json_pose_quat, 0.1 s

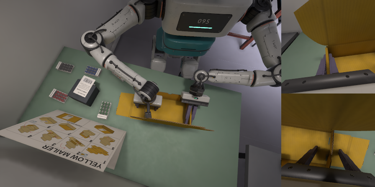R 453 -208 755, 0 0 -100, -9 -100 0, 90. L 533 13 778, 81 -8 -58, -10 -100 1, 10. Base. Camera 642 -226 1501, -34 -3 -94, -8 100 0
{"right": {"position": [0.453, -0.208, 0.755], "rotation": [0.000, -0.999, 0.046, -0.002], "gripper": 0.090}, "left": {"position": [0.533, 0.013, 0.778], "rotation": [0.024, 0.888, -0.042, 0.456], "gripper": 0.010}, "base": [0.000, 0.000, 0.000]}

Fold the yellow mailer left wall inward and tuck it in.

{"right": {"position": [0.455, -0.209, 0.742], "rotation": [0.001, -0.999, 0.046, -0.001]}, "left": {"position": [0.533, 0.014, 0.753], "rotation": [0.023, 0.891, -0.041, 0.453], "gripper": 0.007}}
